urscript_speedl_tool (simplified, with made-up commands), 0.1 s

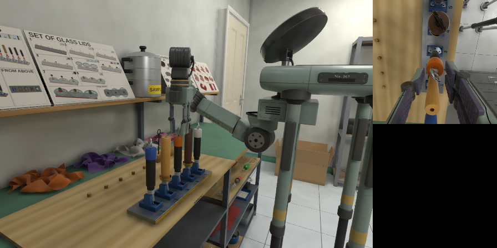R -23 174 788, 0 100 0, 91 0 -42, 35. Base. Camera 427, 1 19 98, 100 -3 0

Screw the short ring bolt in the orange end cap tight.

speedl(in_tool([0.000, 0.000, 0.000, 0.00, -0.01, -0.05]), a=5)
rq_move(235)
set_base([0.000, 0.000, 0.00])
